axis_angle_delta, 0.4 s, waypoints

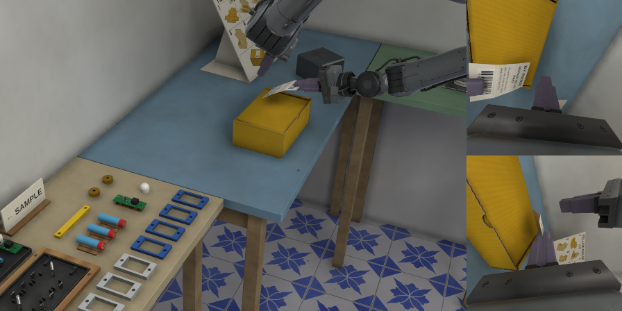R 425 -98 145, 92 29 -28, 26 8 96, 0. L 512 -34 179, 37 8 -93, 81 46 36, 0. Base. Camera -538 1142 913, 59 -60 -54, -70 -72 4

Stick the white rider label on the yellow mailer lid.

right position: -0.8 3.2 0.0; rotation: 0.02 -0.29 0.96 3.5; gripper: 0.0
left position: 0.4 0.6 -1.3; rotation: 0.66 0.20 -0.72 8.7
base: 0.0 0.0 0.0
